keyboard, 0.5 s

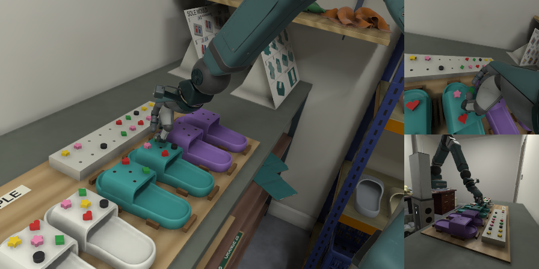R -44 427 699, -23 96 -13, -33 5 94, 15, tips 17 27 106, 16 71 111, 6 43 74. Base. Camera 518, 8 50 86, 99 -16 0

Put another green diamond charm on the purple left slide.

> a65 f17 w58 i4 q7 l3 x2 index 1 -4 -3
